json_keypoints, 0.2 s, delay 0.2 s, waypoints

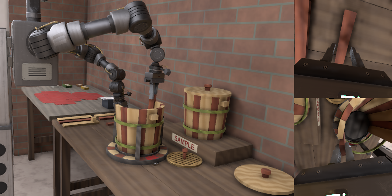R 578 -223 1041, -6 -3 -100, -88 -47 7, 14. L 595 193 821, 27 3 -96, 10 -99 0, 45. Base. Camera -69 -1456 1311, 44 88 -20, 90 -44 6
{"right": {"points": [586.2, -219.1, 1160.7, 593.4, -215.1, 1039.8, 563.6, -231.0, 1042.2]}, "left": {"points": [562.1, 189.1, 936.1, 597.9, 160.0, 820.6, 591.4, 225.1, 820.7]}, "base": [0.0, 0.0, 0.000]}

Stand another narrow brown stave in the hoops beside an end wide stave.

{"right": {"points": [588.3, -220.5, 1132.3, 589.2, -219.4, 1011.9, 571.7, -229.0, 1013.3]}, "left": {"points": [558.0, 188.8, 913.0, 593.7, 158.5, 797.8, 587.8, 223.7, 797.4]}}
